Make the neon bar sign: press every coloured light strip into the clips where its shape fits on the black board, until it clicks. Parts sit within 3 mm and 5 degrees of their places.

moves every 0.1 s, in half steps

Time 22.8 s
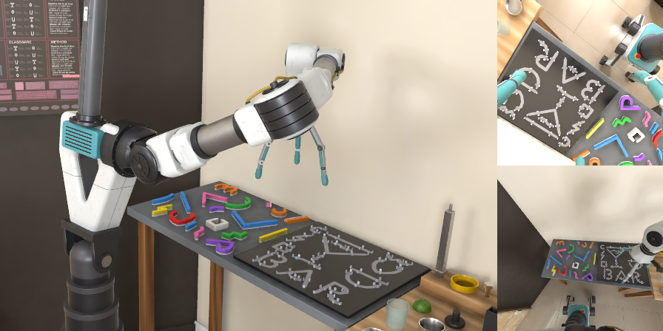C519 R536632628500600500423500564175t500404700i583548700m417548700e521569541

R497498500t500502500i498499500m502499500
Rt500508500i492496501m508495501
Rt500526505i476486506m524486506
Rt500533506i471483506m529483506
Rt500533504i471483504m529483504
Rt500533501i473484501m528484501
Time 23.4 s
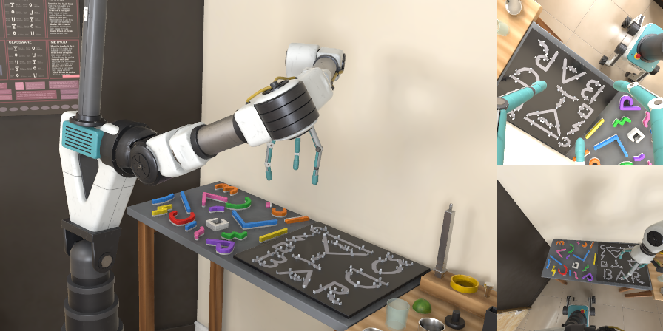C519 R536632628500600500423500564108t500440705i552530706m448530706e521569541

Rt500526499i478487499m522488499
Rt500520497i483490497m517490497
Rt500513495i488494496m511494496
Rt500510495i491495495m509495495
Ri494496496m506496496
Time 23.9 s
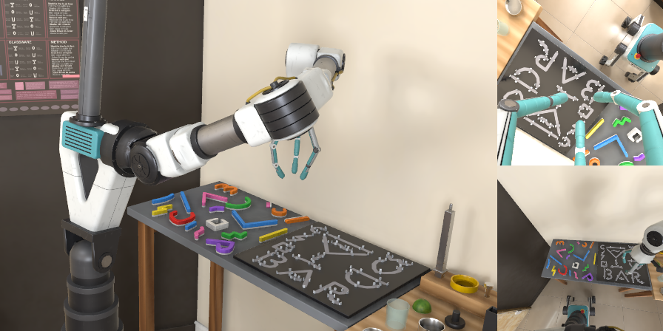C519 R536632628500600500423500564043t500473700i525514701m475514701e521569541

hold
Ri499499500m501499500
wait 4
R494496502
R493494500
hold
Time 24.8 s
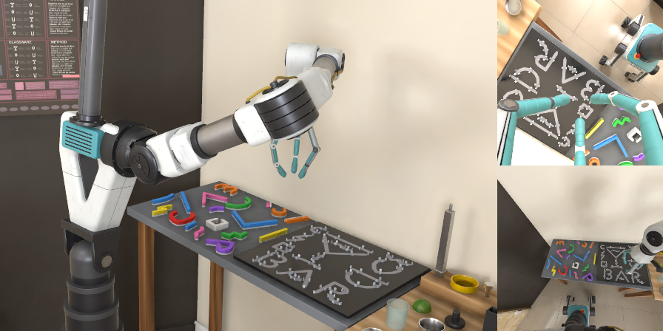C519 R536632628500600500423500564036t500476699i521512700m479512700e521569541

hold
hold
hold
B501505497
B504518488
B508533479
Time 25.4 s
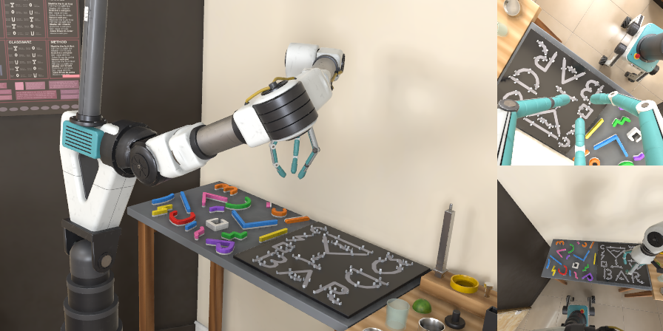C519 R535632627499600500424499565036t500476699i521512700m479512700e518568542

B511544472
B511546471
B509539476
B505522486
hold
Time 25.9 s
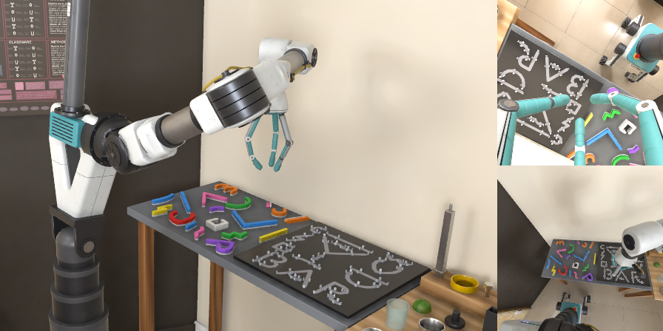C519 R520631637501600499430501571036t500476699i521512700m479512700e499568550

hold
hold
hold
hold
hold
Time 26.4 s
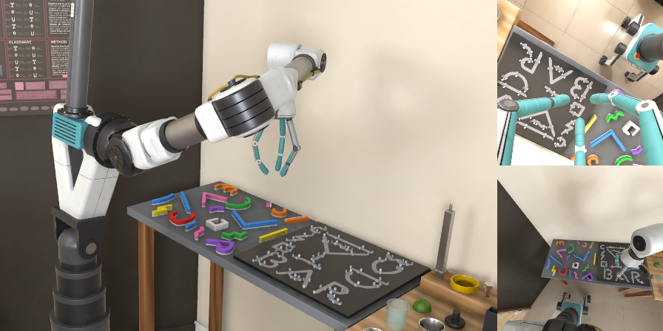C519 R525632632499600501430499571036t500476699i521512700m479512700e500570548

hold
hold
hold
hold
R493508507500498500500m500501500 B500500500
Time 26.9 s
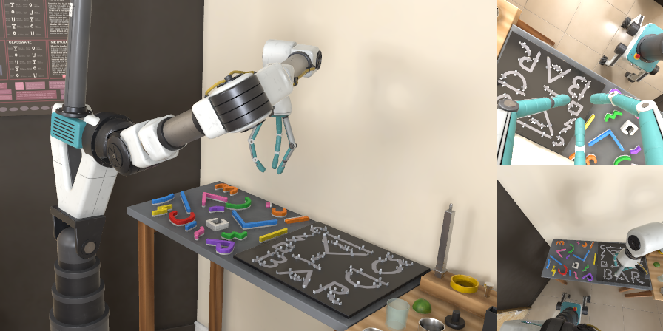C519 R523632634500600500430500571036t500476699i521512700m479512700e500569549

R484518519498494501500
R471536538497490502500
R460552554497486502500
R453568564495482504500
R447574570496480505500
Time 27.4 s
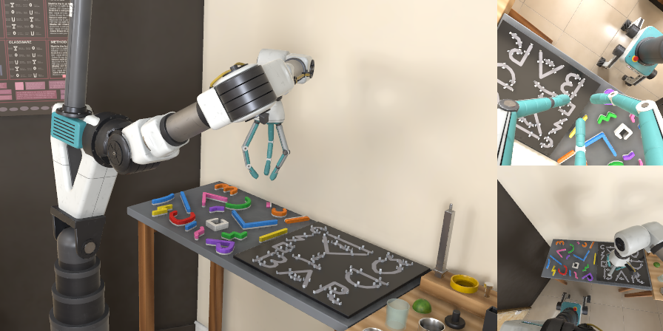C519 R518640642498600497425501566036t500476699i521512700m479513700e502564556

R445576574496480505500
R445576574499480506500
R444576575499480506500
R444576575499478506500e537490602
R442576574497478507500e537496609
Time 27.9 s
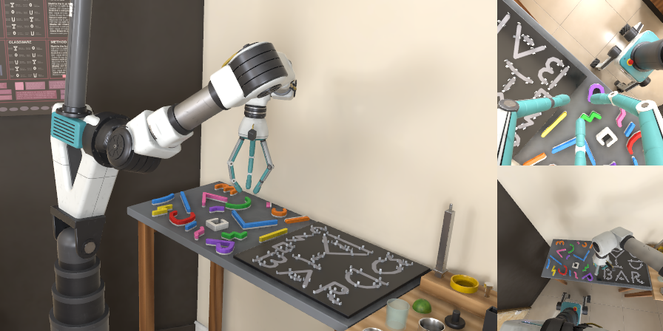C519 R507656657495600494416499554036t500476699i521512700m479513700e508556577

R440576573497478507500e537506612
R434578570497478507500e546530605
R429576566497478507500e558558597
R425576560499478508500e560576590
R420576553499480508500e555582589
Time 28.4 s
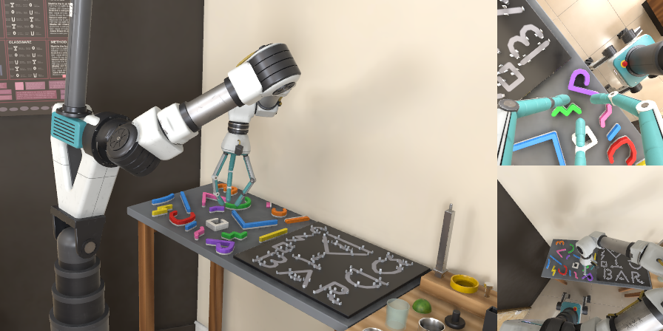C519 R494673671492599490408497540036t500476699i521512700m479513700e518562601

R416576548500480507500e541576594
R414576542499480506500e528560596
R417576538499480506500
R420576533500482507500e513558589
R436570527499486506500e520578569
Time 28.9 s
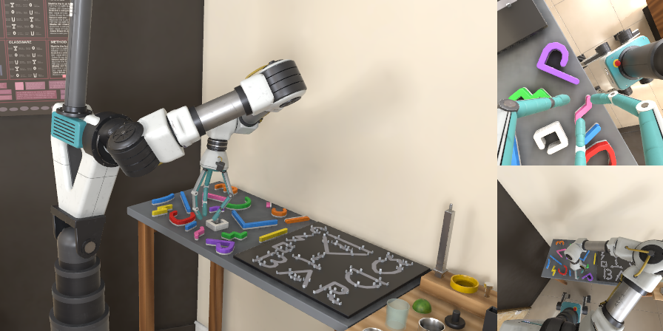C519 R477689680489599487404493526036t500476699i521512700m479513700e523574623

R450560519499490506500e526592546
R469544512e524578522
R482528506501496502500e516554508
R491514501e512530499
hold
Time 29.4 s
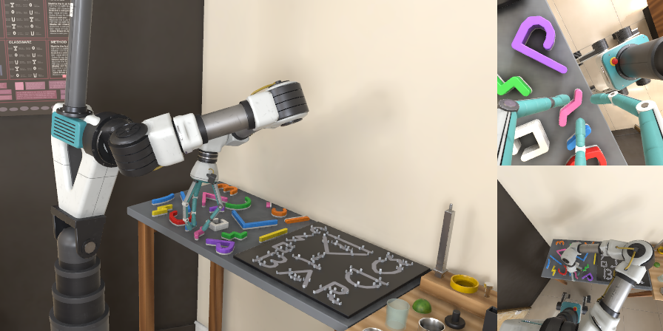C519 R470698683487598486403490521036t500476699i521512700m479513700e527587629

hold
hold
hold
R497512500t500504501i495497500m505497500
R500526500e505526504
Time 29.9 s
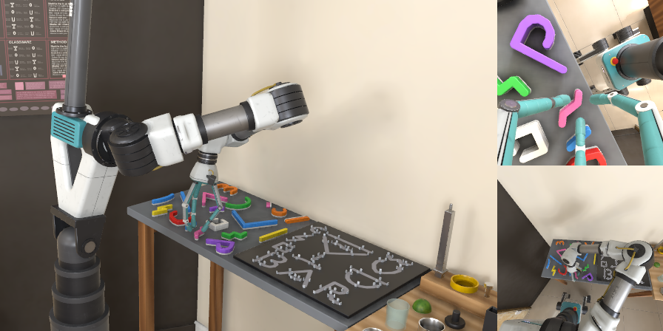C519 R470700683487598486403490521031t500478700i519510700m481511700e527588629

R500530500t500505500i495497500m505497500e507528503
R500522500t500506500i495497500m505497500e506526501
R497510500t500506500i495497500m505497500e505516496
R497504500t500505500i495497500m505497500
Rt500506500i495497500m505497500
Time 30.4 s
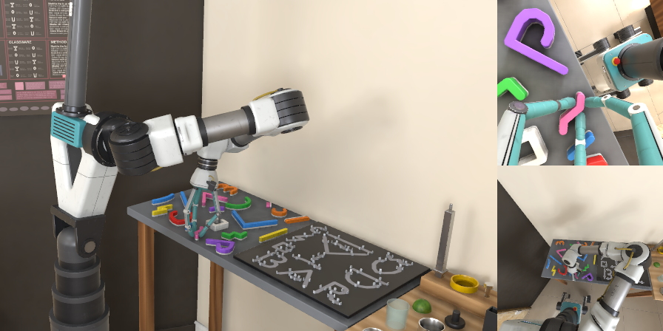C519 R470704683487598486403490521014t500486700i512506700m489507700e528592630

Rt500506500i495497500m505497500
Rt500502499i497498499m502498499
Rt500508496i489493495m510493495
Rt500515494i481489491m518489491
R497496500t500519492i477486489m522487489
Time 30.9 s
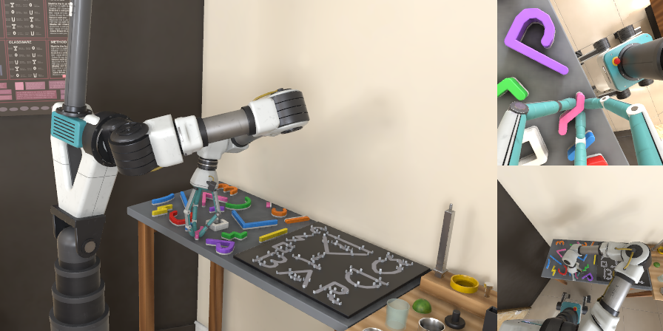C519 R471704683487598486403490521009t500488699i508506699m492506699e528592630

R497488500i479486490
R500476500m519486491
R512456499500498500500t500517494i481485490
R531442495500492500500
R572442490500480500500e511486430
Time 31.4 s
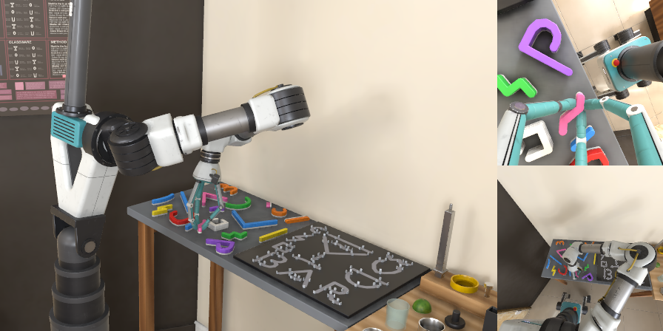C519 R474697682488598486402490519008t500488699i508506699m493506698e528589627

R613454485502470499500e514494413
R644470480502462499500i481485490m517485491e508486413
R656484476502460499500
R658492477500458497500
R661496477500458497500e502496442
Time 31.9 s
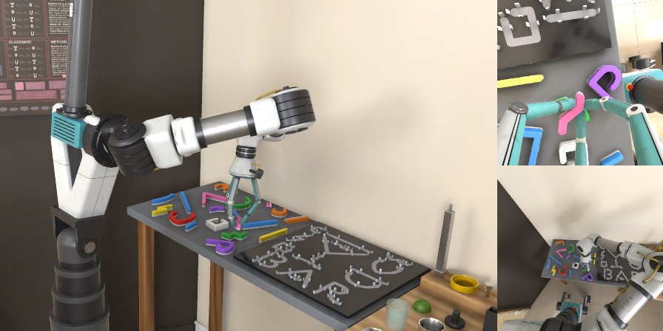C519 R504692678492598485401490492008t500488699i508506699m493506698e529587610

R661498477500456497500i482484490e499496458
R661498477500456497500e501504464
R661498477500456497500e504516475
R661498477499456498500e503510483
R661498477499456498500e502504499
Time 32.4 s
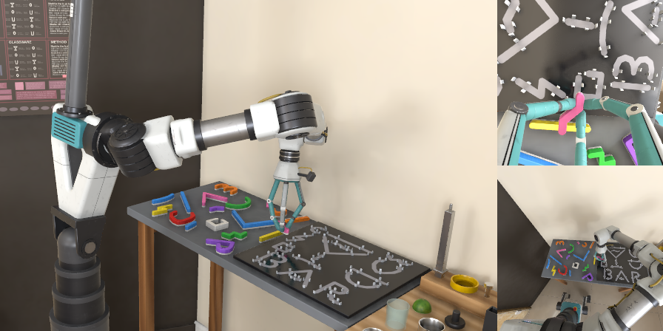C519 R539692673497598483408490462008t500488699i508505699m493505698e530587603

R660496478498456497500e502506506
R660496478498456497500t500518493i483483490m516485491e506520515
R654500477498458497500
R641504480499462498500
R619506483499468498500
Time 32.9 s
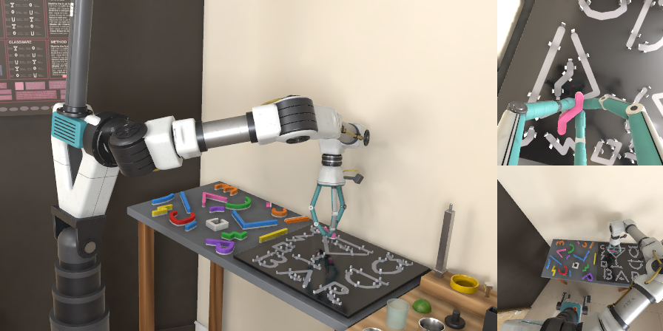C519 R572693668502598482423490437008t500487699i508504699m493504698e531591606

R584508486499476498500
R551508492i483484491m515486492
R524506495500492497500
hold
R500498500500498497500
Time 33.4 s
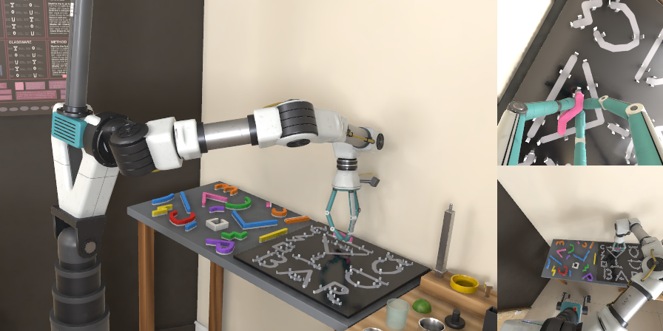C519 R581695667504598482429490431008t500487699i508504699m493504698e531594609

hold
hold
R494498499495500494500
R492500496492500489500t500520493i484484491m514485493
R492506499492500489500
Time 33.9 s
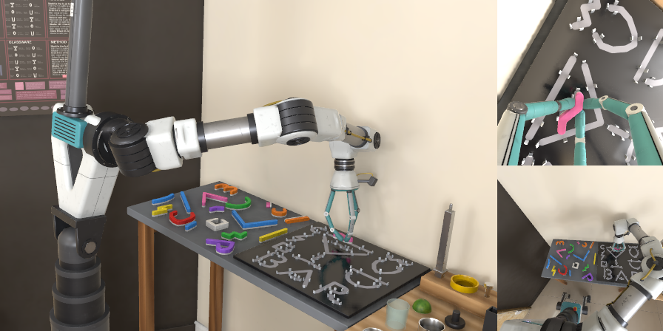C519 R581695666508597479428491431008t500487699i508504699m492504698e531593609

R494512499
R496518498
R498518497
R497516500
R497512500
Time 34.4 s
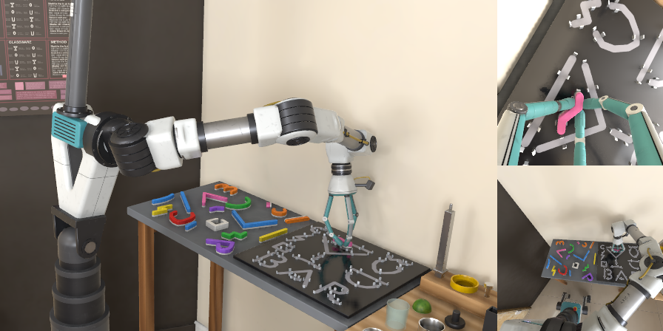C519 R581699666510597477428491431008t500486699i508504699m492504698e531593611

R497510500i485483492
R497506500
hold
hold
R497502500t500510497i492491496m507493497
R496500498t500499500i499500500m500499500
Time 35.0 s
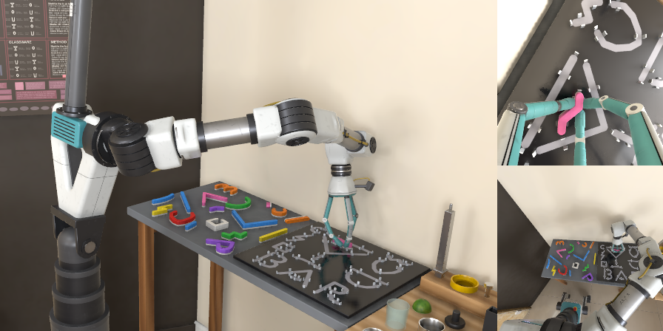C519 R581700666510597478428492431008t500486699i509504699m493504698e531594611

Ri501500500m499500500
R497498500t500499500i501501500m498501500
R497492500t500499500i502501500m497502501
R497486500t500498500i502501500m496502501
R497476500t500491500i509505500m488506501
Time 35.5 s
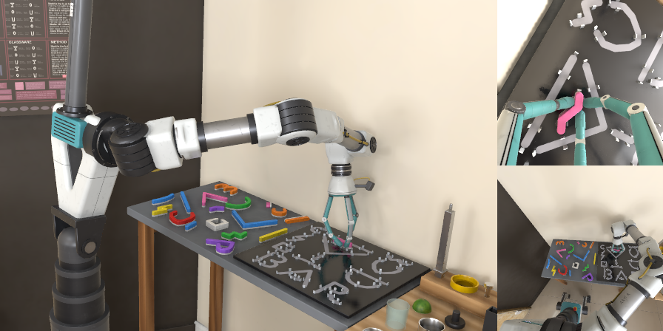C519 R581699666510597478428491431015t500483700i511506699m490506699e531593611

R497468500t500490500i510506500m487507501
R498472501504502499500t500494500m491505501e500504483
R498480504510504497500t500499500m497502500e502504476
R499490506518506497500t500501500i501501500
R500492507525508497500t500501500
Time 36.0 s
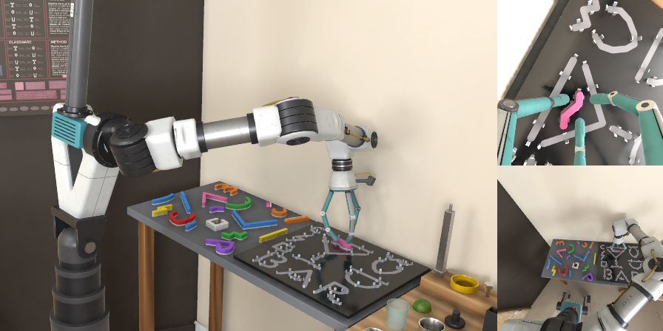C519 R581695667511598482427495432036t500475700i521512699m479512699e531592607

R501494509528508497500e497496455
R501496509529510496500e497492458
R501496509529510496500e494486457
R500498510529510496500
R500498507525508497500
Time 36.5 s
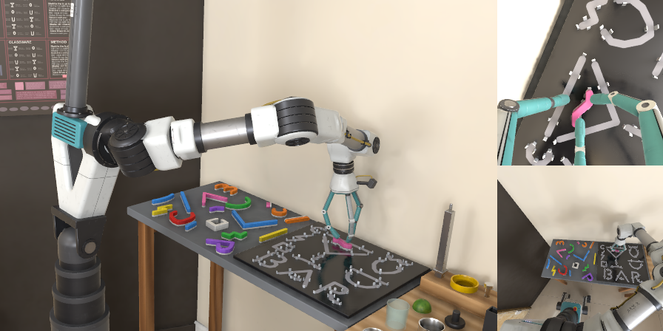C519 R582695670513599501423511437036t500475700i521512700m479512699e530590597

R501500504519506499500
R500506503
R498510504e502508499
R496518501e501502509
R496522501e501500512
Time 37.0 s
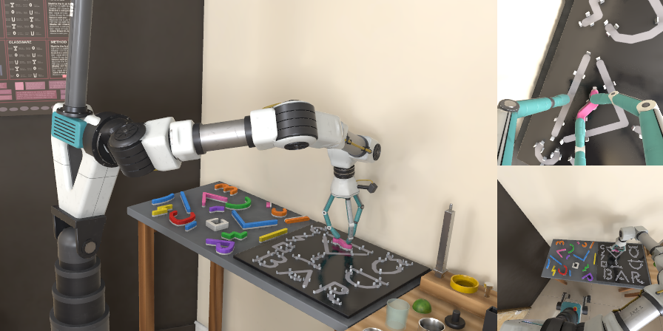C519 R583696672513599509421516441036t500475700i522512699m480512699e530590594

R497528500
R499532498500500500500i499501501
R499532498m498502502
R500530497i497502502m497502503
hold
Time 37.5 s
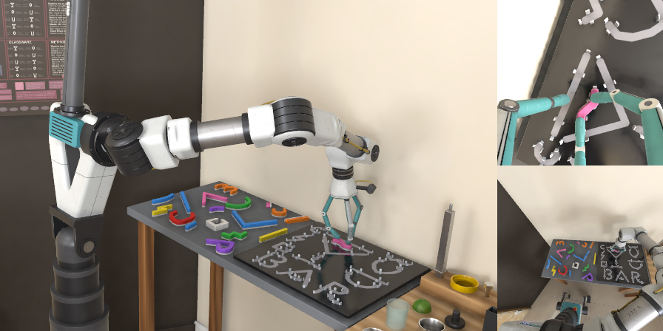C519 R582697672514599509421517441036t500475700i524511698m481511697e530590595

Ri496503503m496503504
R500530497m495503504
hold
R500526497i495503503m495503504
R499516498m494503504
R487502502500494500500
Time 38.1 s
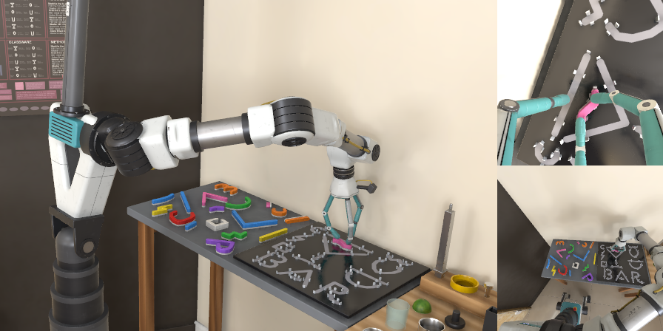C519 R583696672513599509421516441036t500475700i522512700m480512699e530590596

R465486513497482500500m494503503
R432476529494466499500i495503501
R395474546490448500500
R373476557488434501500i501499499m500500499
R361484561487428502500i503498499m503498498e497482537
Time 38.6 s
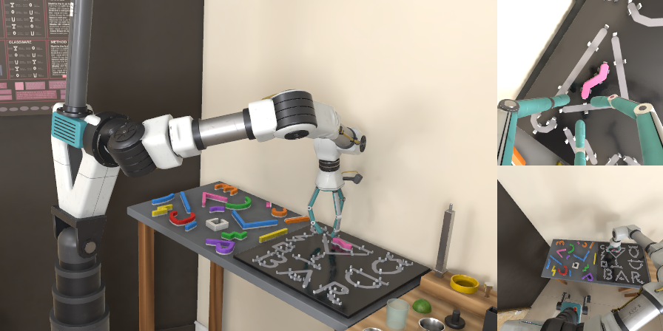C519 R569693678511599508439513422038t500475700i518515701m475514702e528584597

R361492564488426504500i503498499m504498498
R361496564488426504500i502499499
R361498564489426505500
R360500562489426505500
R360502562492426506500e496500570
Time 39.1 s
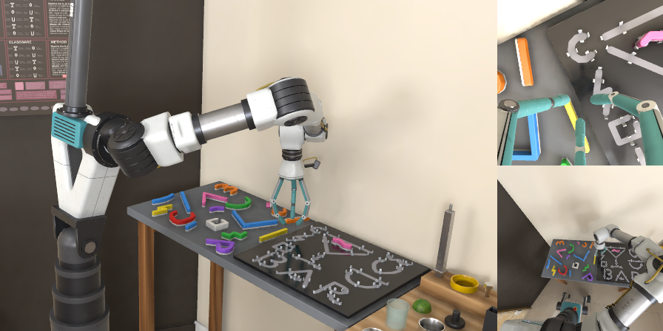C519 R540693691506600503488504401037t500475700i521512700m478513700e527580610

R361508561492426506500e495506575
R375516556493432507500e495514575
R394526547495442506500e496520567
R423532534496458505500
R452528520500476503500
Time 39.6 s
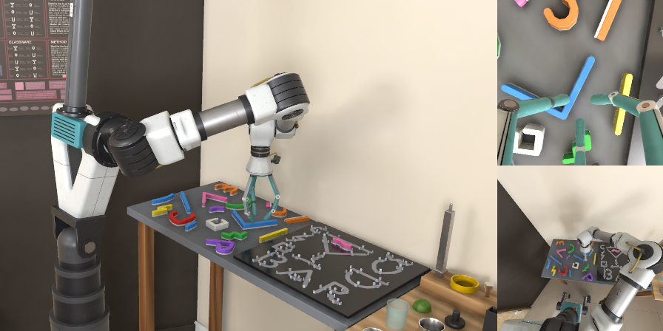C519 R516697702501600500533499406037t500475700i521512700m478513700e526581625

R477518509
hold
hold
R497500500
hold
hold
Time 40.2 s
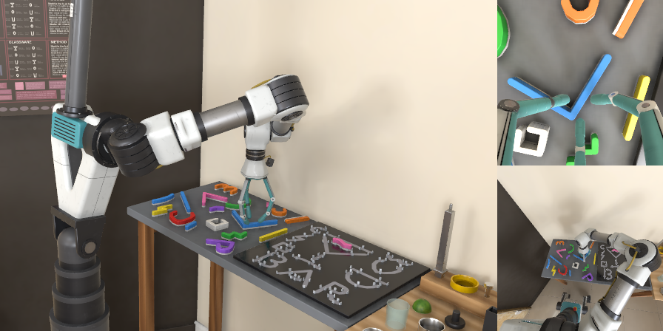C519 R513699704500600500537500407037t500475700i521512700m478513700e526583627

hold
R498512497500498500500t500503500i498498500m503498500
R499524496t500505500i496497500m505497500
R499528496t500505500i496497500m505497500
R499522498t500505500i495498500m505497500
R497510500500500500500t500505500i495498500m505497500
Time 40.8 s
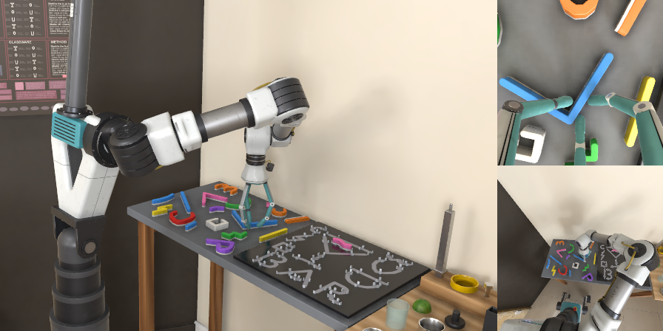C519 R514704703500600500538500408025t500481700i517509700m484509700e526585628

Rt500505500i495498500m505497500
Rt500505500i496497500m505497500
Rt500501500i496497500m506497499
Ri495497500m501499499
hold
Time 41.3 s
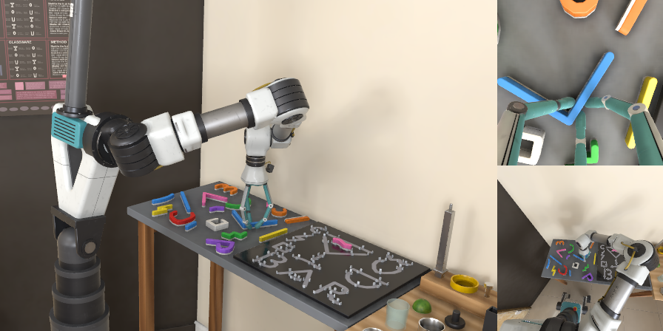C519 R513704703500600500538500408014t500484700i511507700m490507700e526585628

Ri495496499
Ri495496499
R497488500i495496499
R500476497i495496499
R510454490500502500500i495496499
R528438477500506500500t500508497i491494496m508495497
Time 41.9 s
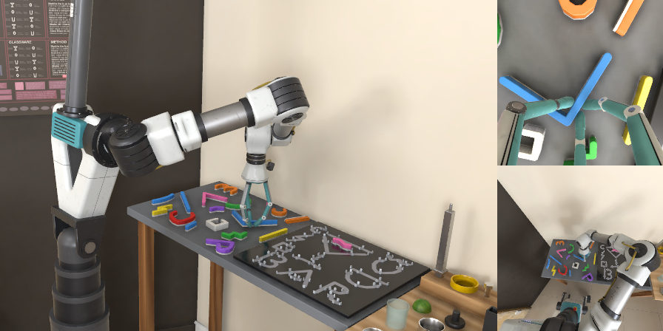C519 R514701702500600500538500407013t500483700i506505700m489507699e526583626

R566438452500512500500t500515494i484489491m516491493e511492420
R602452423500518500500t500521492i479485488m521487490
R630472403500522500500t500519493m518489492
R641486395500524500500i482484490m517489492
R643494394499526498500e508528395
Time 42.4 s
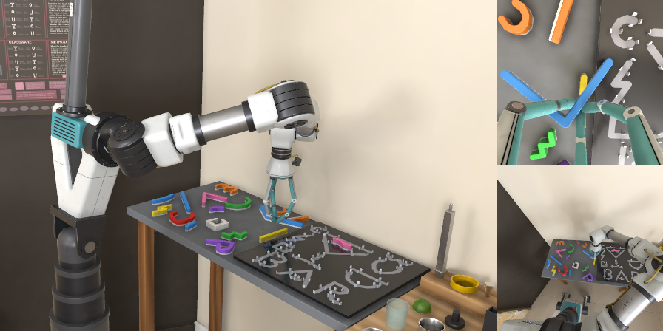C519 R535693688500600500526500404006t500486699i502506699m494505698e528583606

R643496394499526498500i482483490e506534409
R642496392499526498500e504538420
R639498395499524498500
R624502405499522498500
R609506419499518498500i480488489m513487493
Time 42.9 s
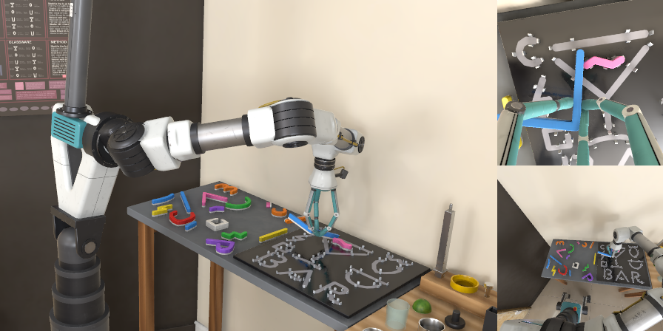C519 R564692666499600500509500400009t500483699i507500700m503508695e529589589

R580508440499514498500i474493488m506486495
R562514455498512497500i474492488
R539514472i472494488m494484499
hold
Ri475488488
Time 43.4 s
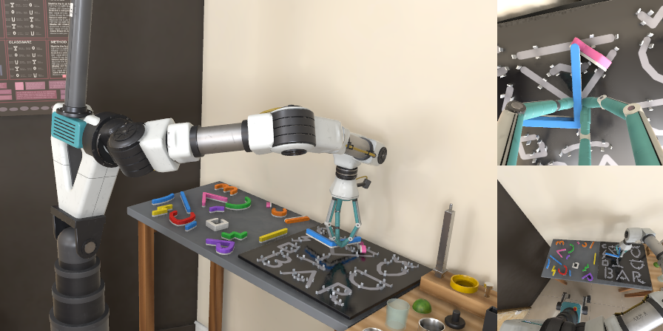C519 R575695657499600500503500400008t500485699i508502700m503507695e529592586

Ri478485488m507487495
R494494505499502498500i479484488
hold
hold
Ri479483488
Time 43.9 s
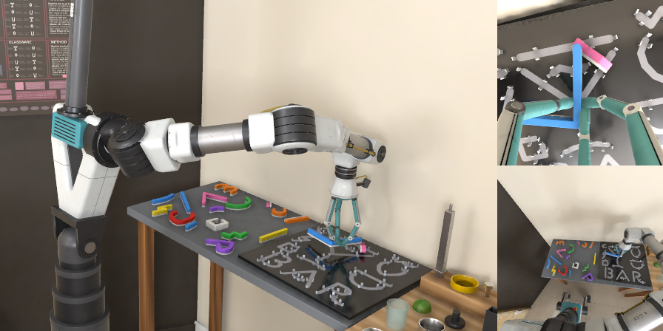C519 R575694657500600500502500400008t500485699i508502700m504506694e529591587

R497492500
R497482500i480482488
R475472516
R434468543500504500500e497486507
R394472572500506500500i481481489
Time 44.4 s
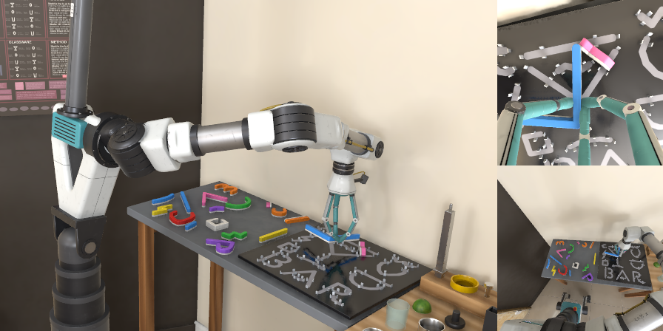C519 R572691660500600500501500400008t500484699i509501700m504506694e528589587

R366478592500510500500
R354486601500510500500
R347494603500512500500e500472572
R345498603501510502500t499520493i482481489
R345500603501510502500
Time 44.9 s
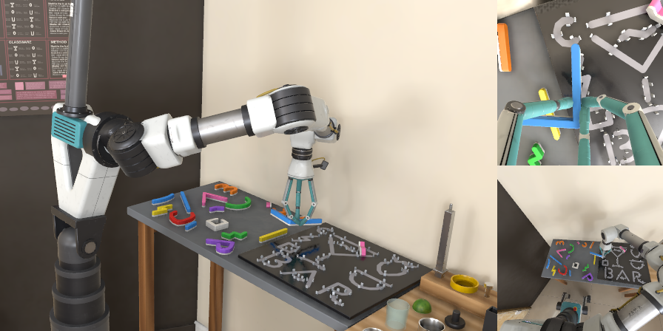C519 R543689680501600499494499400008t500484699i509501700m504505694e528582599

R350512599501510502500
R360530594501510502500
R385548576501508502500t499520493i483480489e493508599
R420554553501506502500e496520577
R452550530e502528548
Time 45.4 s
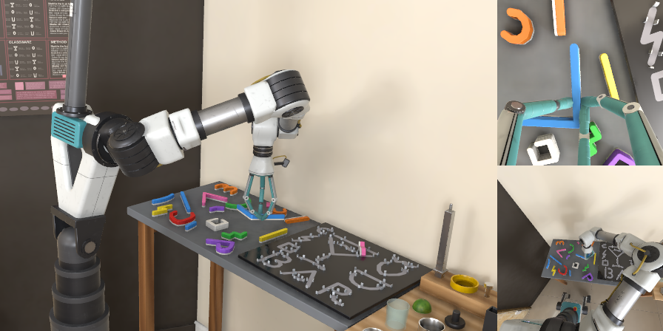C519 R517696699500600499488499401009t500484699i509500700m505505694e525579622

R477536512
R489526505
R496524501
R497522500
R497518500
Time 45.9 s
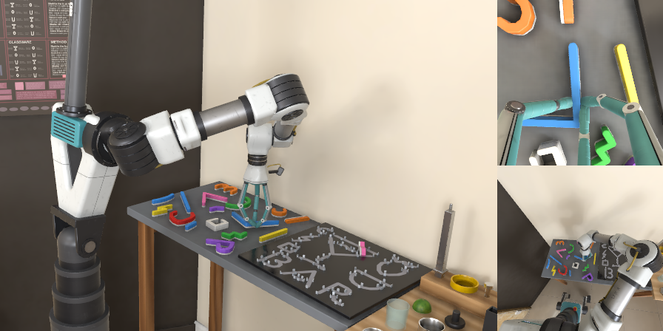C519 R515703700500600500487500401009t500484699i510500700m505505694e526582626

R497510500
Rt499521493i484481490
Rt499520493
R497500500t499520493
Rt499520493
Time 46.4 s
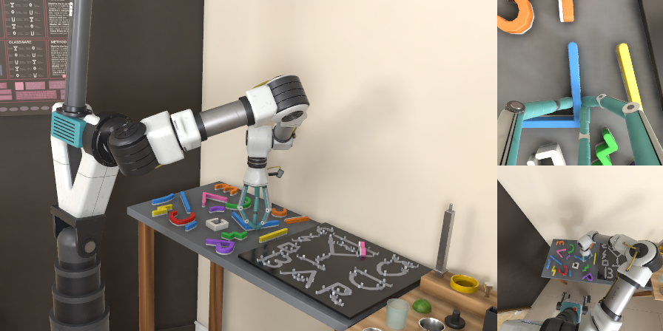C519 R514704700500600500487500401009t500484699i510500700m505505694e526583626

Rt499520493
Rt499516495i487487493m505492497
R497498500t500505499i496495498m502497499
R497496500t500499500i501500500m499500500
Rt500499500i501500500
R498494501t500498500i501501500m497500500
R498486501i501501499m497501500
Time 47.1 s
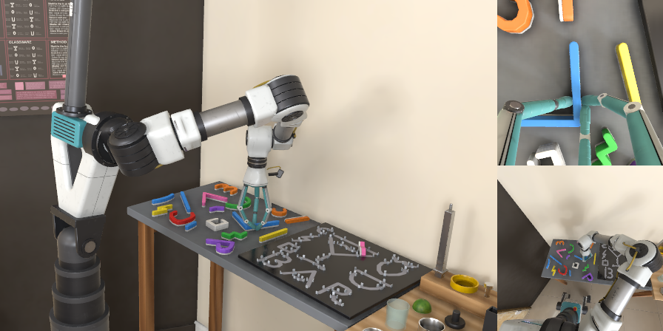C519 R514704700500600500487500401013t500481699i512501701m504506694e526583626

R500474500499502498500t500495499i505504499m491503501
R511454492500508500500t500488500i512510499m477507504
R528440484500518500500t500490500i510510500m479506504
R562442470500536500500t500496501
R593454455498554501500t500502500i501503500m494501502e510498431
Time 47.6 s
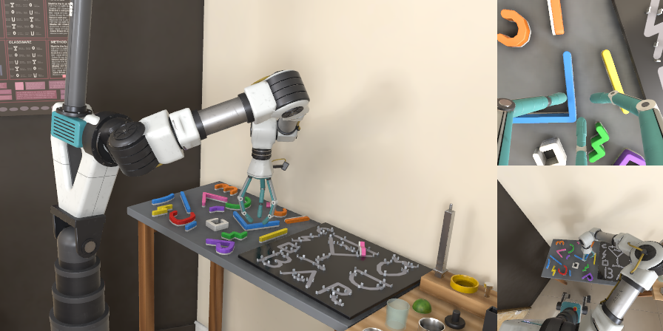C519 R519696698500600500478500402040t500470699i523512700m481513698e526579621

R615470444498566501500t500504500e511508430
R626484438497572500500e512516435
R627492437497572500500
R627496437497574500500
R627496437497574500500
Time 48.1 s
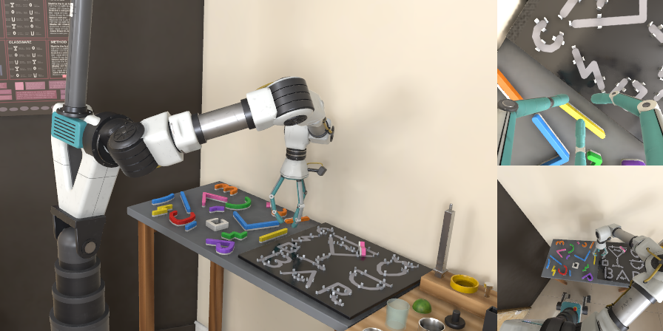C519 R545692686498600499434498425039t500474699i523513700m478513700e527581608

R627496437496574498500
R627496437496572498500
R627496437496572498500e510530490
R627498437496572498500e512538496
R624498440496572498500
